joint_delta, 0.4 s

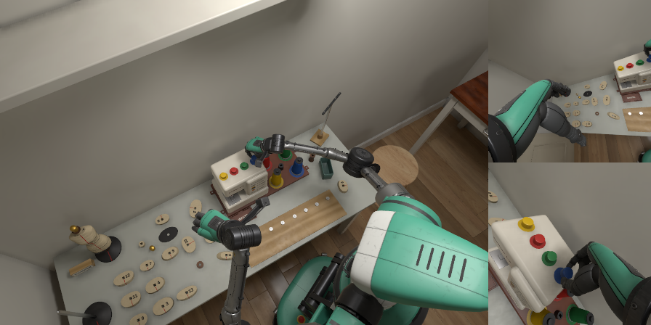R joints 69 35 -53 80 44 -75 33, 649 -197 268, 0 -2 -100, 100 2 0, 11, tips 15 28 124, 15 63 125, 7 45 62, -10 42 56, -22 42 51. L joints 110 43 -50 94 75 -115 43, 463 206 617, 0 0 -100, -100 0 0, 96, tips 15 12 123, 21 -106 124, 4 -106 125, -13 -107 122, -28 -104 102. Torso joints 298. Base. Camera 218 357 1507, 32 -36 -88, -79 -61 -4

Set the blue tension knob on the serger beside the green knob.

R490494497486501507495489t501514496i502487496m500500500r500500500l501499501 B500500500
